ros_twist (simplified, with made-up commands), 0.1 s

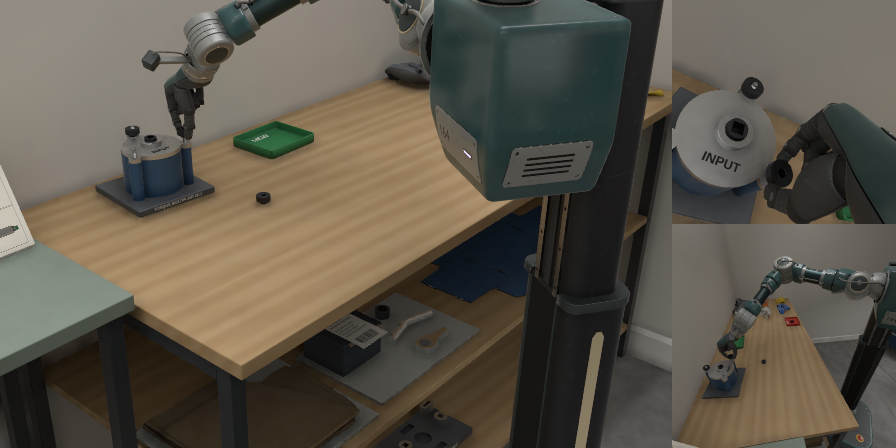R 383 -645 127, 0 0 -100, 32 -95 0, 13, tips 15 27 124, 15 64 125, 7 45 62, -10 42 56, -22 42 51. Base. Camera 514 959 731, -23 -86 -45, -97 26 1

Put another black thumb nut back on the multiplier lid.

twist: {linear: {x: 0.001, y: 0.004, z: -0.028}, angular: {x: 0.00, y: 0.00, z: 0.00}}
gripper: {position: 0.000}
thumb: {thumb_x: 0.000, thumb_y: 0.000, thumb_z: 0.000}
index: {index_x: 0.000, index_y: 0.000, index_z: 0.000}
middle: {middle_x: 0.000, middle_y: 0.000, middle_z: 0.000}
ring: {ring_x: 0.000, ring_y: 0.000, ring_z: 0.000}
little: {little_x: 0.000, little_y: 0.000, little_z: 0.000}
cmd_vel: {linear: {x: 0.000, y: 0.000}, angular: {z: 0.00}}
